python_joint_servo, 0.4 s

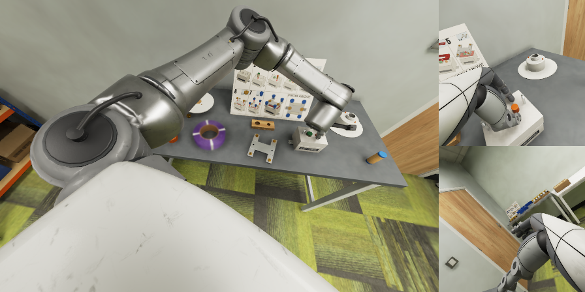R joints 165 89 112 140 -61 -89 -115, 378 -479 326, 94 30 -17, 31 -95 6, 104, tips 9 -10 133, 25 112 135, 7 113 135, -11 113 131. L joints 92 26 -99 80 -132 54 -62, 709 -58 94, 16 -30 -94, -96 -27 -7, 15, tips 15 -29 134, 16 -73 136, 7 -47 80, -11 -43 71. Torso joints 777. Base. Head 38 57. Camera 110 41 613, 43 34 -84, 61 -79 0
right.servo_j([2.888, 1.559, 1.953, 2.452, -1.061, -1.546, -2.008])
right.gripper.move(0.104)
right.move_thumb(0.009, -0.010, 0.133)
right.move_index(0.025, 0.112, 0.135)
right.move_middle(0.007, 0.113, 0.135)
right.move_ring(-0.011, 0.113, 0.131)
left.servo_j([1.607, 0.455, -1.735, 1.399, -2.298, 0.935, -1.079])
left.gripper.move(0.015)
left.move_thumb(0.015, -0.029, 0.134)
left.move_index(0.016, -0.073, 0.136)
left.move_middle(0.007, -0.047, 0.080)
left.move_ring(-0.011, -0.043, 0.071)
torso.move(0.777)
base.move(0.000, 0.000, 0.000)
head.move(0.662, 0.987)

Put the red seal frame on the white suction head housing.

right.servo_j([2.887, 1.559, 1.952, 2.453, -1.062, -1.547, -2.008])
left.servo_j([1.634, 0.473, -1.725, 1.426, -2.270, 0.970, -1.072])
left.move_ring(-0.011, -0.044, 0.071)
